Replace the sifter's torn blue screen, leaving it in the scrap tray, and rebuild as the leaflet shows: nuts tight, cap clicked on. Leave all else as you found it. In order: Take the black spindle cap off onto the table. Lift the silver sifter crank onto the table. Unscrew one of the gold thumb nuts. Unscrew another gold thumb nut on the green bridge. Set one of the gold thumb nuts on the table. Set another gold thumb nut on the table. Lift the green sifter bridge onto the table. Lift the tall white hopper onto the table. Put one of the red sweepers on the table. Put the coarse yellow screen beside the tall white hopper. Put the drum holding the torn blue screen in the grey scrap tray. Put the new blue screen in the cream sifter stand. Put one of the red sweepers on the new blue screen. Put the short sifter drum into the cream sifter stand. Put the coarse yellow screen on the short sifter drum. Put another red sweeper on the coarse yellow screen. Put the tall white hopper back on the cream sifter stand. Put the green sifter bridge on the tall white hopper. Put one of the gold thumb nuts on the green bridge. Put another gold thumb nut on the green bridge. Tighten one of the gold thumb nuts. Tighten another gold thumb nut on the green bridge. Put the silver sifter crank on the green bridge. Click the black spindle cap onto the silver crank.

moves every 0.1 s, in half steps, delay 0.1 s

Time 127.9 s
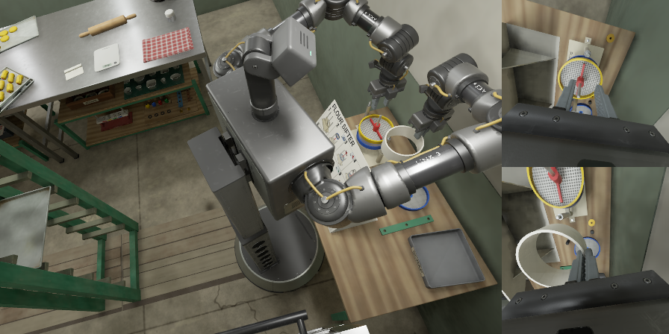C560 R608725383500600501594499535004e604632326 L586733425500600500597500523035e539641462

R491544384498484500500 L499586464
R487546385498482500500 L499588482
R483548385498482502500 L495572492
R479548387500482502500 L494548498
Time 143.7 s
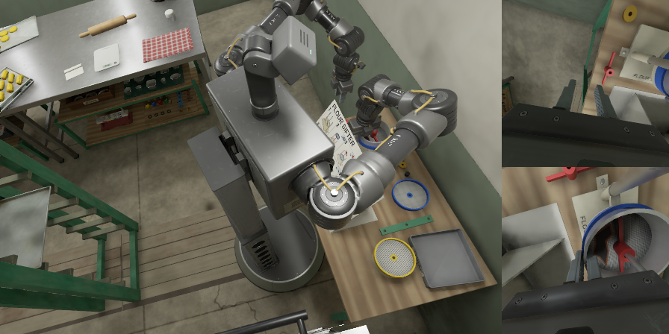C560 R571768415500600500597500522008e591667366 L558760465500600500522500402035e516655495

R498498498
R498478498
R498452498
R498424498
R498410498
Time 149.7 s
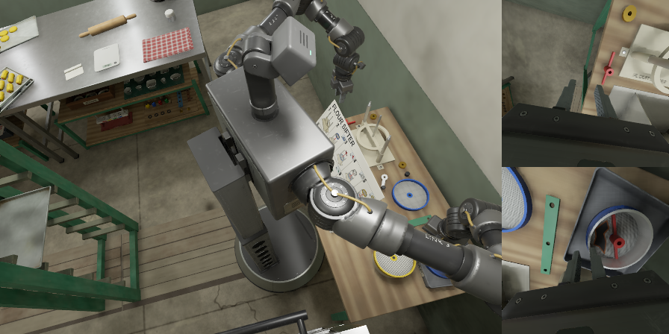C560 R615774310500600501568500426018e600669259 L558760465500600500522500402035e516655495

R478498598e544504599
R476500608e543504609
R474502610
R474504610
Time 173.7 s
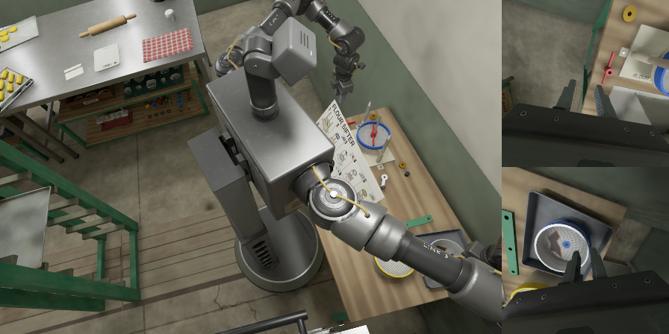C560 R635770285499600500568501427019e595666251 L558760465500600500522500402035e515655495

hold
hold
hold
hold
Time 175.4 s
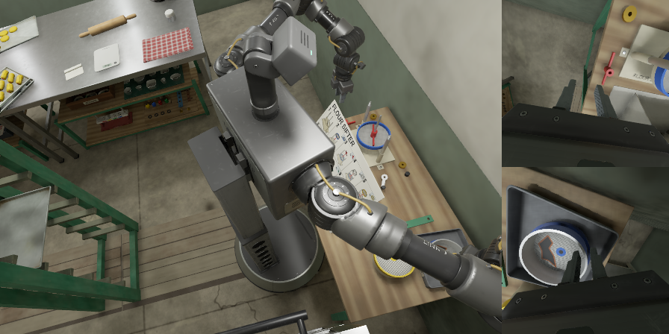C560 R635780285500600500568500426019e596672253 L558760465500600500522500402035e515655495

hold
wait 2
R498500500500500500481
hold
hold
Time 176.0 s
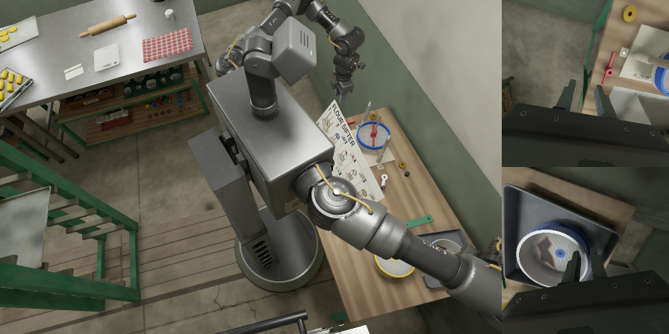C560 R635782285500600500568500426019e596672254 L558760465500600500522500402035e515655495

hold
hold
hold
R496488500
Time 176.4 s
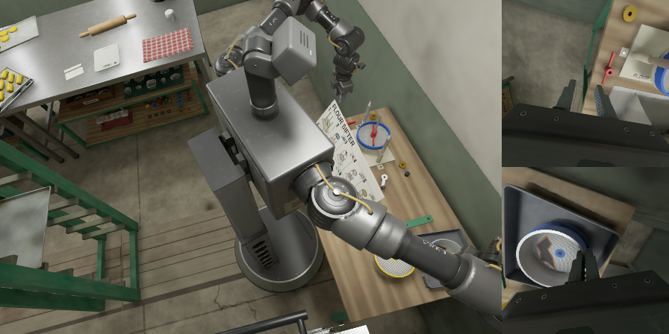C560 R635781285500600500568500426004e596672254 L558760465500600500522500402035e515655495

R496466500e509482509
R493442515500496500500
R487422537500492502500
R479418562500488502500
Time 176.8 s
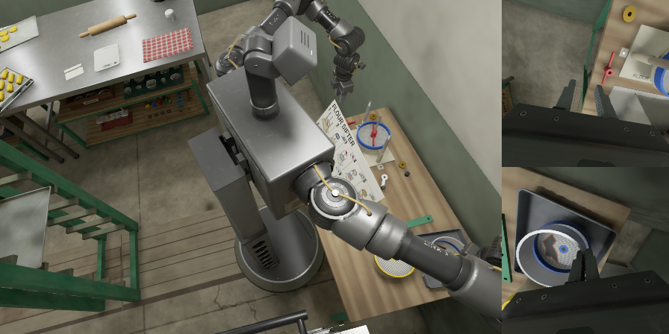C560 R635774287500600500569500427004e596669252 L558760465500600500522500402035e515655495

R476422582500486502500
R473430596498482502500
R472436602498480504500e542464573
R472442604500478504500
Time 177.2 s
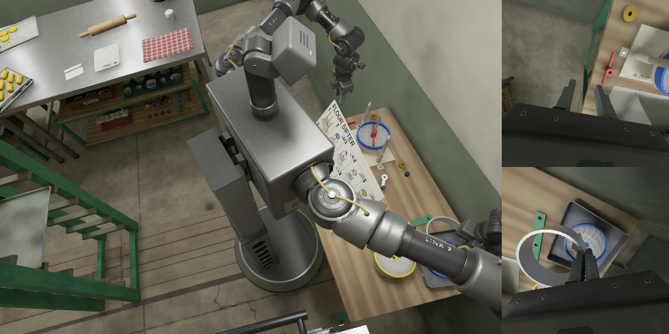C560 R631759303500600499576500435004e598662256 L558760465500600500522500402035e515655495

R470444607500476504500
R468448607500474504500
R468448607500472504500
R468450609500472504500e530464602
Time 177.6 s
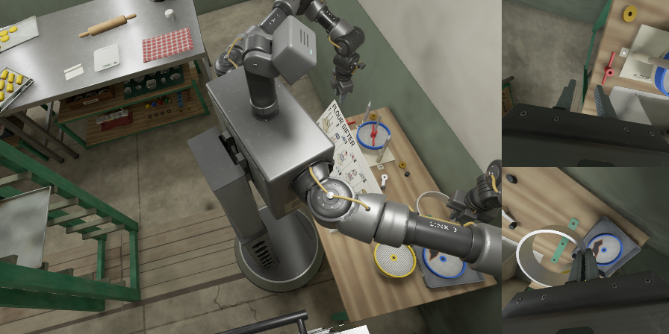C560 R626749324497600499586502449004e605656269 L558760465500600500522500402035e516655495

R470454609500472504500e525450610
R469454611500470502500e519450617
R469454611502470504500e515464611
R466458609502470504500e509474610
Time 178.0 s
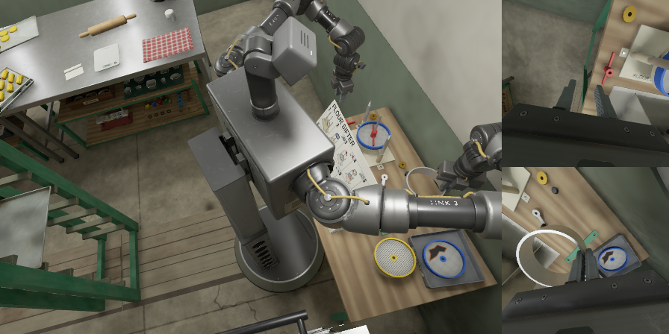C560 R620739345496600498594503467004e609647287 L558760465500600500522500402035e515655495

R468462607502470504500e503476612
R471462611502470504500
R469462611502470504500
R467464613502472504500e481474620
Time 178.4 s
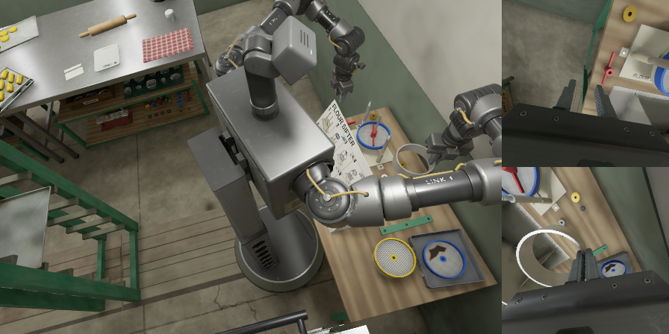C560 R615731367493600498599506486004e610641307 L558760465500600500522500402035e515655495

R467464613502472502500e469464623
R467466611502474502500e463470623
R467468611502476502500e459482620
R467472611502478504500
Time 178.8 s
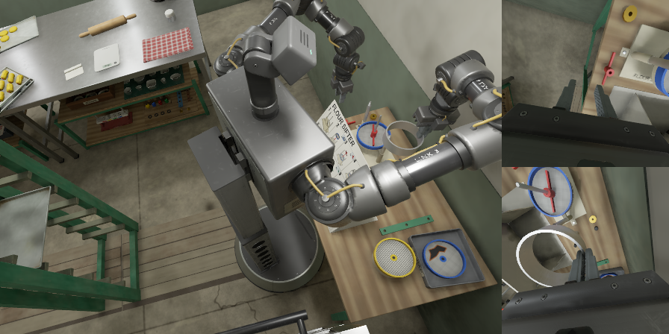C560 R609725389492600498600508505004e605634329 L558760465500600500522500402035e515655495

R469476613502480504500
R469482611502484502500
R470490605502486500500
R472504584502490500500
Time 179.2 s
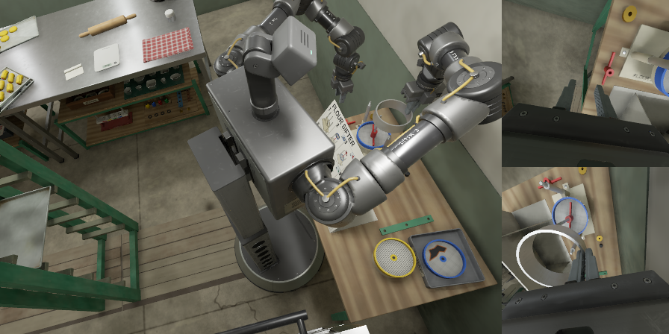C560 R604720411490599497598510518004e595633350 L558760465500600500522500402035e515655495

R480518556
R488540527500496500500
R494566504
R496586496
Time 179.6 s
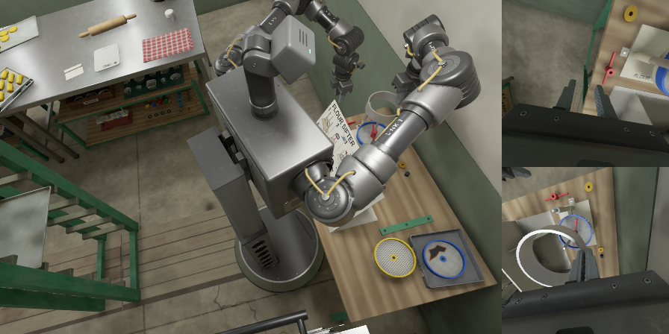C560 R601725423490599497597510523004e588637364 L558760466500600500522500402035e515655495

R498596494
R496598496
R496598496
R496588496
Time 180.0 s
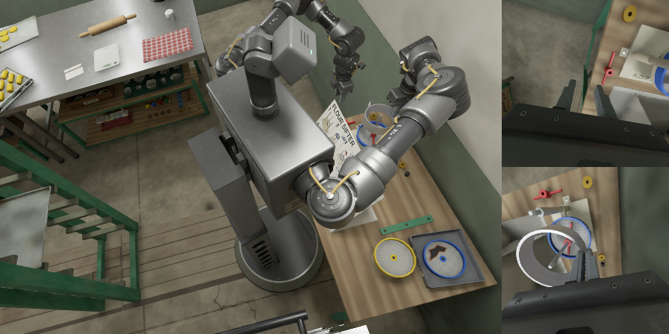C560 R601743422490599497597510523004e589649366 L558760465500600500522500402035e515655495

R495574492
R496550494
R494530494
R496514496
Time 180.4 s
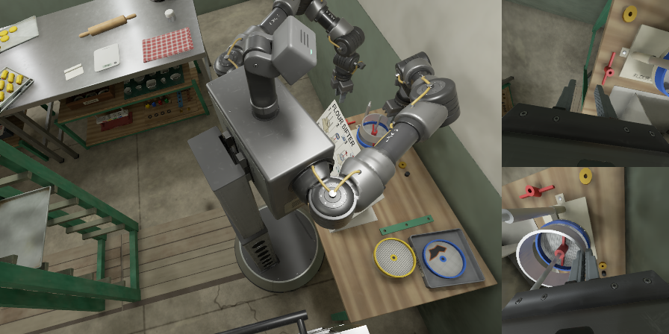C560 R601757422490599497597510523004e589660368 L558760465500600500522500402035e515655495

hold
hold
hold
R496500494500502502500
hold
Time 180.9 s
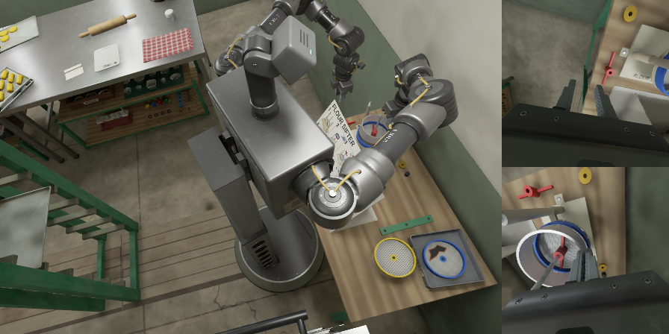C560 R601758422490600497597510523004e589661368 L558760465500600500522500402035e515655495

R494502494
R493510492
R493516492
R500516494
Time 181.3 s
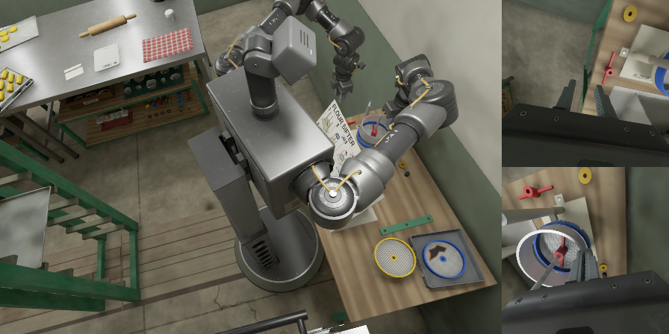C560 R601758422490599498597510522004e589662368 L558760465500600500522500402035e515655495

R504512496
R502512496
R498512496502500498500
R496510496501500492500
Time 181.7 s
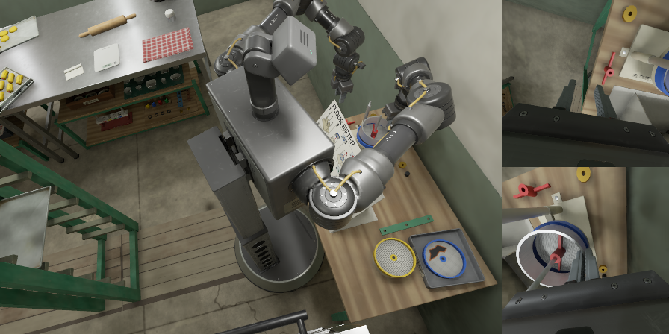C560 R602761422489599497597511522004e589664368 L558760465500600500522500402035e515655495

R496508494503500490500
R496506496501500490500
R494502496502500494500
hold
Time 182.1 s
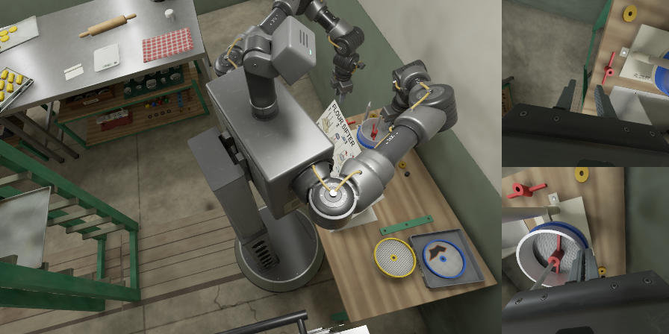C560 R601762422495600499597505523004e590664367 L558760465500600500522500402035e515655495

hold
R496500496500500500500
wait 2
R496502494500500500516
hold
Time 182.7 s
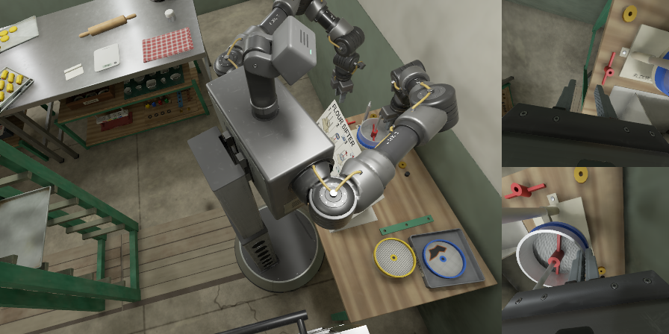C560 R601762422497600500597503522004e590664367 L558760465500600500522500402035e515655495

hold
hold
hold
hold
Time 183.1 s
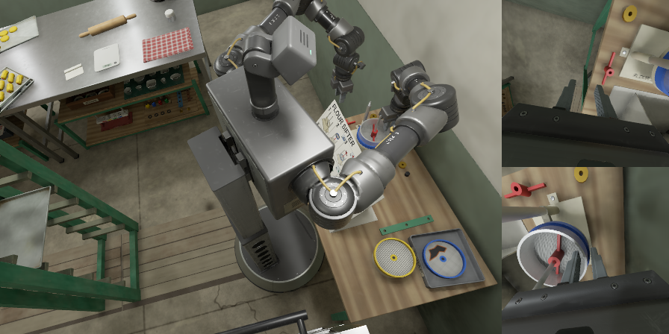C560 R601763422497600500597503523020e590664367 L558760465500600500522500402035e515655495

R496486496
R496460496
R498428494e496450500
R497402490500498500500
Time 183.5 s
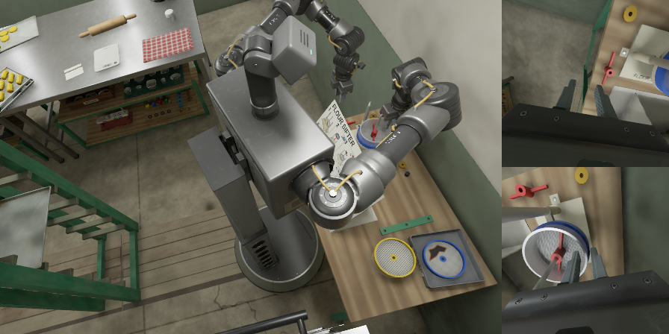C560 R601758422497600500597503523020e591662366 L558760465500600500522500402035e515655495

R496390474500494500500
R492394448500492500500
R490416419500490500500
R490442396500488500500
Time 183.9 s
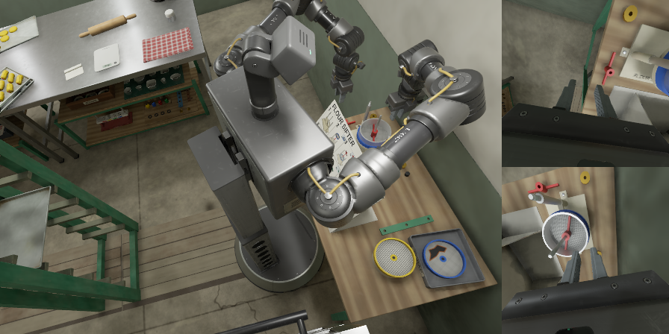C560 R600737416498600500596502526020e594646359 L558760466500600500522500402035e515655495

R491466380498488500500e541462403
R488488377498486500500e538478401
R486504375498484500500e536492399
R486516375500482500500e532504399
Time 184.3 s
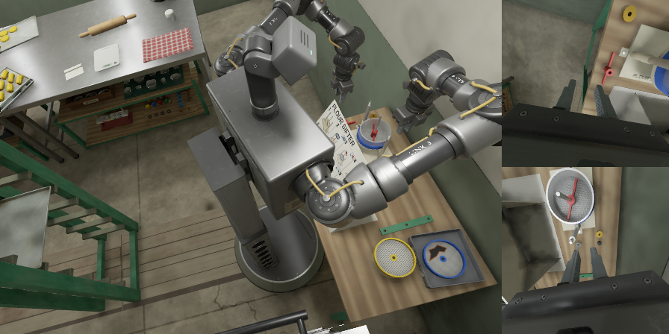C560 R599731393498600500594502535020e602636339 L558760465500600500522500402035e515655495

R488524375500482500500e526508402
R488530377500482500500
R487534379498482500500
R487538381498482500500
